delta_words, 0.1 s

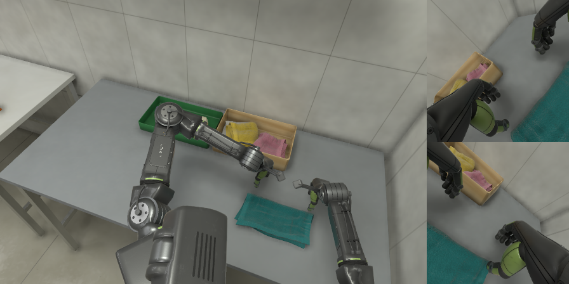R 382 900 536, -4 100 -3, 32 4 95, 52, tips 15 13 125, 21 81 126, 4 79 126, -13 80 122, -27 83 110. L 211 901 626, -3 100 -5, -61 -6 -79, 52, tips 15 -13 125, 21 -81 126, 4 -79 125, -13 -80 122, -28 -85 110. Base. Camera 972, 2 74 67, 100 -3 0

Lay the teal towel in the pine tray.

R left 13 up 1 near 14 tipaway 1 cw 5 tipleft 1 open 13t500494500i500505500m500507500r500507499l500505499 L right 5 up 1 cw 7 tipright 1 open 13t500506500i500495500m500493500r500493500l501496499 B500500500
